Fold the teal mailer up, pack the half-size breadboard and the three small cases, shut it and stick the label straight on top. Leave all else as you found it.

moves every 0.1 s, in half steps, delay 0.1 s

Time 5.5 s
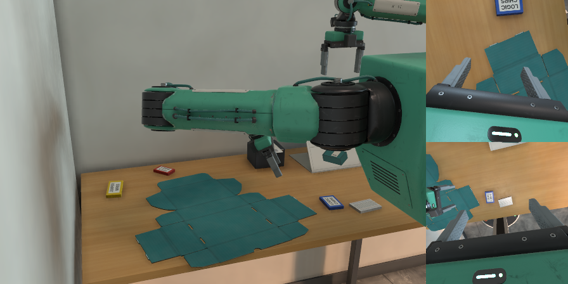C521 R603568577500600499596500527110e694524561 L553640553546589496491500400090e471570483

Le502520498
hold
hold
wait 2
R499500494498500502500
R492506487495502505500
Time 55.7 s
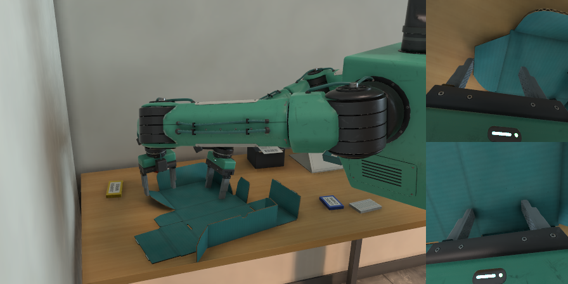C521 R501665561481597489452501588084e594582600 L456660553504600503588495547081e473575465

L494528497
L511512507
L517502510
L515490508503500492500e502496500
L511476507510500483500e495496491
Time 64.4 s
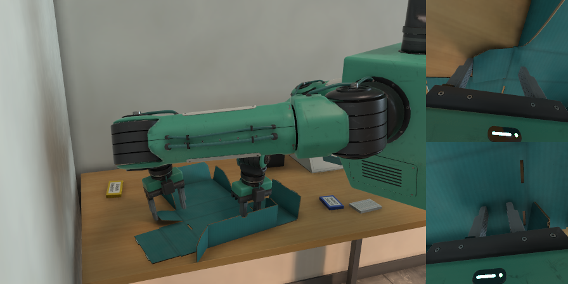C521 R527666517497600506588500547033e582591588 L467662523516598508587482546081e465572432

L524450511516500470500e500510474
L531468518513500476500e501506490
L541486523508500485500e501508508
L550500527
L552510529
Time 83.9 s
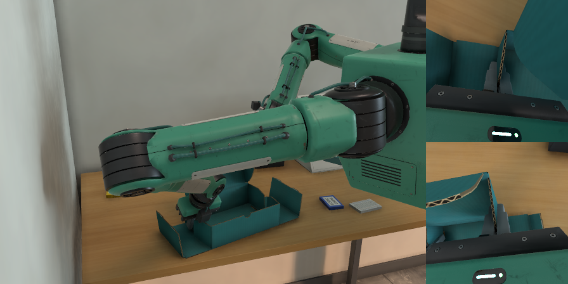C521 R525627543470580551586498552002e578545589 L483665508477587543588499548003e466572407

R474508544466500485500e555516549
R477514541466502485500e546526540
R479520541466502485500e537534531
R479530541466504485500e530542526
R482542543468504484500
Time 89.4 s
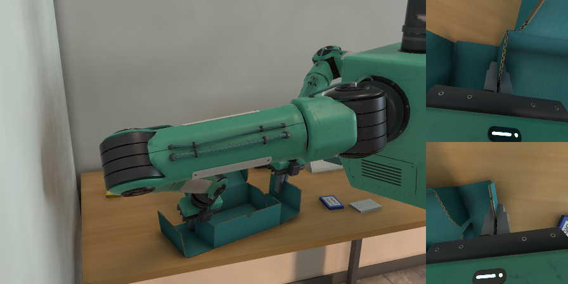C521 R552654543488598518586501552002e601563607 L484665508477587543588500548003e466572408

R467458478517500474500
R462464475517500474500
R460470475515498476540
R476482485503498495540
R493492495490500517540
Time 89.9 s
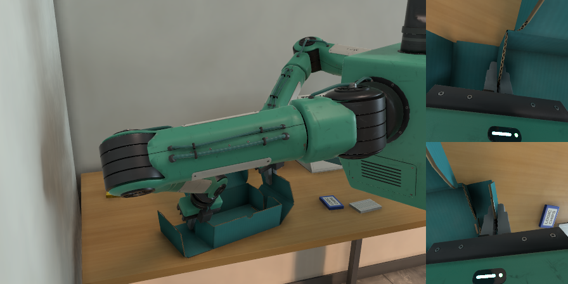C521 R544644538514593533581470550014e580555593 L484665508477587543588500548003e466573407

R505496503484500528540
R506498503482500529540
R504498501482500529535
R504498501484500528500e556504541
R504498501484500528500
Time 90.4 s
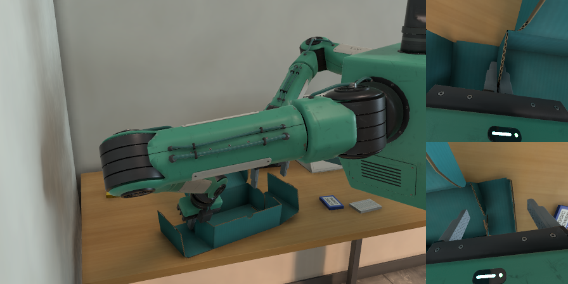C521 R543643537494597522585494552110e590556601 L484665508477587543588500548003e466573407

R504502501483498526500
R500530498487498522500
R495560497490500515500
R493576495492500513500e513562504
R491570493492500513500
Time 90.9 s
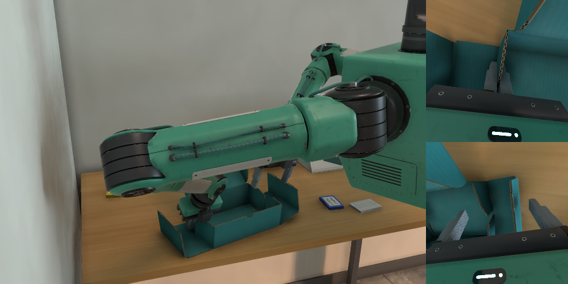C521 R543649537474596509584518552110e601564608 L484665508477587543588500548003e466573407

R486532490490500517500
R480490487489500520500
R478464487489502526500
R478458487490502532500
R478464485493504535500
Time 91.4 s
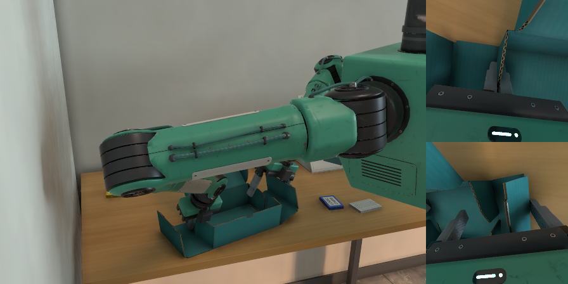C521 R539654535459591501580536549110e607573609 L484665508477587543588500548003e466573407

R478466485497508535500e518534502
R480468487503512534500e505538495
R482468486505514534500e499542490
R484470486507514533500
R484472488505516534500e502564482
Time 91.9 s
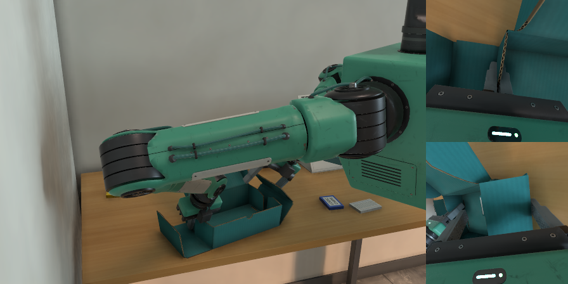C521 R534646531434575505570558542110e611581609 L484665508477587543588500548003e466573407

R482476486500514532500e515580480
R482480486496510529500e523580479
R489488491497506521500e518552487
R495494497e509522495
hold
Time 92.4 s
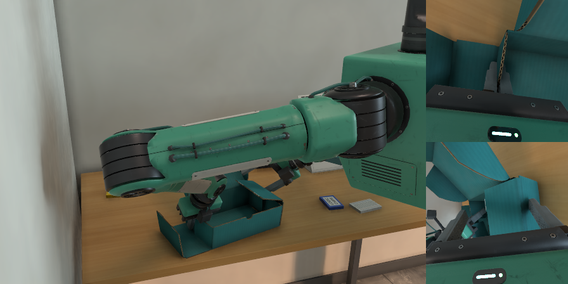C521 R530640528419557513558574535110e613598605 L484665508477587543588500548003e466573407

hold
hold
R506506503
R511514507500500500480
R513522506503500494500
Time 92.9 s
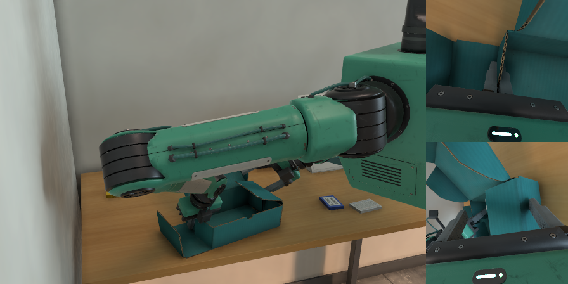C521 R530641529418556513557574535108e614599605 L484665508477587543588500548003e466573407

R509526505508500487474
R505534503513500478500e464488491
R502538500518500471492e447484485
R500540500520500467500e443486480
R500538500520500467493e444490475
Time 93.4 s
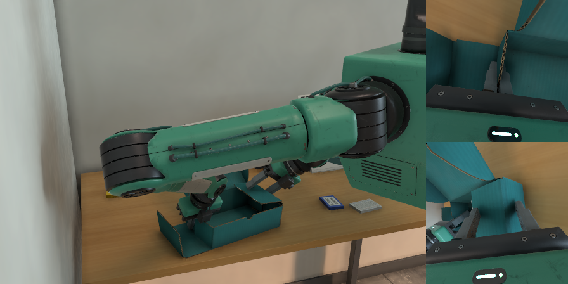C521 R532649530429568520569559543064e609598603 L484665508477587543588500548003e466573407

R502534502520500467500e446490475
R504530501516500472500e457494478
R506518501510500483500
hold
hold
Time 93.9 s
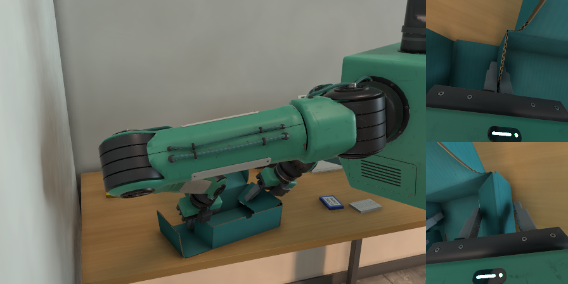C521 R532656530446578529579536549057e598596598 L484665508477587543588500548003e466573407

R502500502500500498489
hold
hold
hold
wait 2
R506510503507500489489
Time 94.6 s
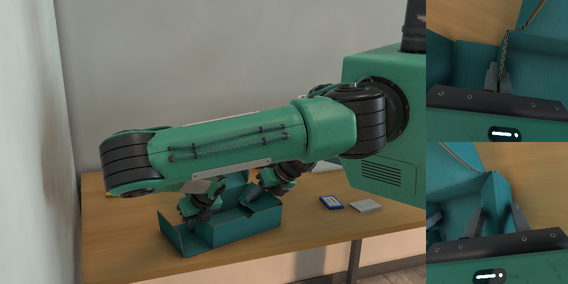C521 R532657530446579529579536549047e598596598 L484665508477587543588500547003e466573407

R511520505515502478460
R513522506517500474460
R506522503515500476500e465494477
R506522503513500476500
R508524503511498478500
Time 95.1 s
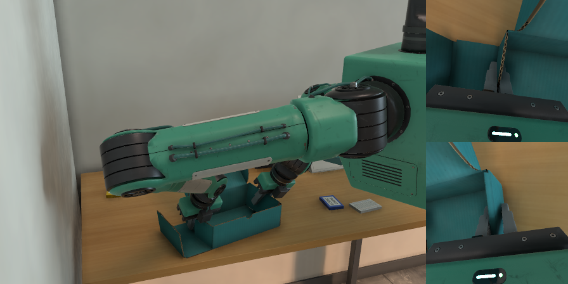C521 R534659531460583539584516551016e591594594 L484665508477587543588500548003e466573408

R508526503508498485500
R506526503505498489500
R506526501501496494500
hold
hold
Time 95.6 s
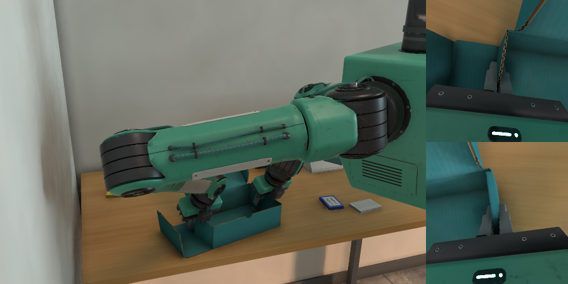C521 R535659532472584547586500551008e586594590 L484665508477587543588500548003e466573408

hold
hold
hold
hold
R504528501498496498508
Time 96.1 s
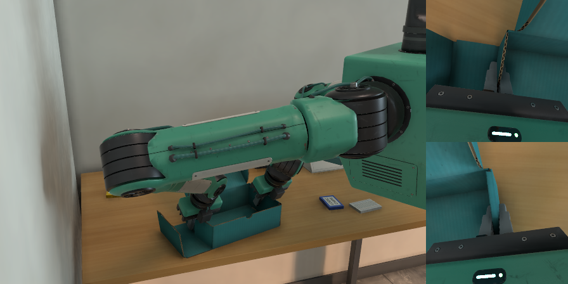C521 R535659532472584547586500551008e586594590 L484665508477587543588500548003e466573408

R504536501
R506544501
R505538503500498500508
R505542503e501514494
R503536506
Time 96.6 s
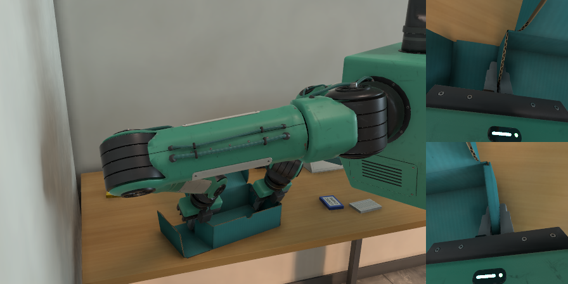C521 R535663531473586544585500552010e587596590 L484665507477587543588500548003e466573408

hold
hold
hold
hold
R501532508
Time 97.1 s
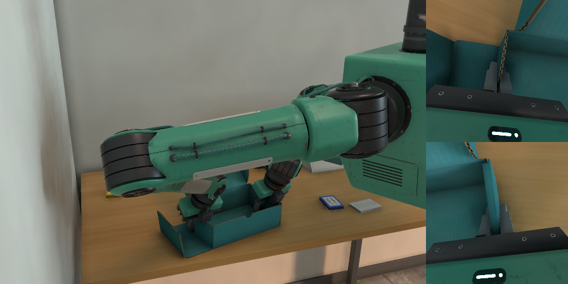C521 R535664531474587542585500552010e587595591 L484665507477587543588500548003e466573408

R501536508
R501540508
hold
R501538508511498507511
R501536510515498504500
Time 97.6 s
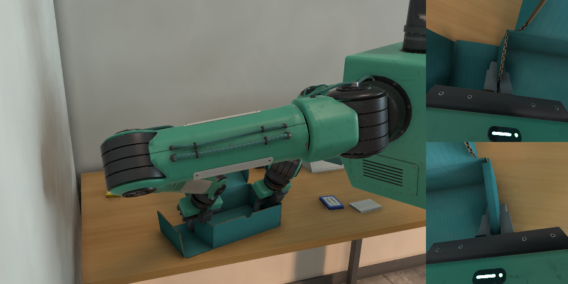C521 R535664531475587541585500552010e588596591 L484665507477587543588500548003e466573408

R504534512516498500500
R506534511520498495500
R506536511523500493500
R504536512522500495500
hold
